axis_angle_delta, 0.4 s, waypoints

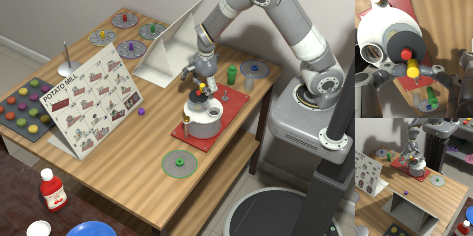R 495 23 173, 5 -1 -100, 91 -41 5, 17, tips 0 -23 157, 30 95 176, 0 17 159, -30 95 176. Camera -149 1188 1373, 38 -58 -72, -84 -55 0

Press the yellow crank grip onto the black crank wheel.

position: -0.1 0.0 -0.2; rotation: 0.13 0.81 0.58 0.1; gripper: 0.2; thumb: 0.0 1.1 -0.5; index: 0.0 0.0 0.0; middle: 0.0 -1.8 -0.9; ring: 0.0 0.0 0.1
